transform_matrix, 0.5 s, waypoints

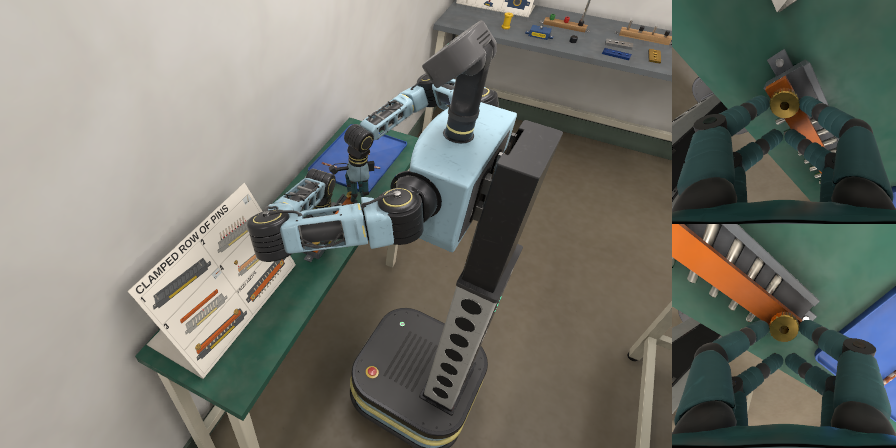R 377 -131 60, -1 0 -100, 70 -72 0, 28, tips 18 -22 131, 19 22 131, -19 9 127, -19 -9 127. L 364 100 59, 0 0 -100, 90 -43 0, 28, tips 19 22 131, 19 -22 132, -19 -9 127, -19 9 127. Base. Camera -191 911 1134, 37 -59 -72, -85 -53 1
right matrix: 0.717 0.697 -0.006 0.377 0.697 -0.717 -0.003 -0.131 -0.006 -0.002 -1.000 0.060; gripper: 0.028; thumb: 0.018 -0.022 0.131; index: 0.019 0.022 0.131; middle: -0.019 0.009 0.127; ring: -0.019 -0.009 0.127
left matrix: 0.431 0.902 -0.003 0.364 0.902 -0.431 -0.002 0.100 -0.003 -0.002 -1.000 0.059; gripper: 0.028; thumb: 0.019 0.022 0.131; index: 0.019 -0.022 0.132; middle: -0.019 -0.009 0.127; ring: -0.019 0.009 0.127
base: 0.000 0.000 0.000

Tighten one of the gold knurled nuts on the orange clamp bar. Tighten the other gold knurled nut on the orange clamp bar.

right matrix: -0.390 0.921 -0.002 0.398 0.921 0.390 -0.005 -0.136 -0.004 -0.004 -1.000 0.059; gripper: 0.035; thumb: 0.018 -0.026 0.131; index: 0.019 0.025 0.131; middle: -0.019 0.025 0.131; ring: -0.019 -0.024 0.131
left matrix: -0.623 0.782 -0.002 0.383 0.782 0.623 -0.003 0.103 -0.001 -0.004 -1.000 0.059; gripper: 0.036; thumb: 0.019 0.026 0.131; index: 0.019 -0.026 0.131; middle: -0.019 -0.025 0.130; ring: -0.019 0.024 0.131
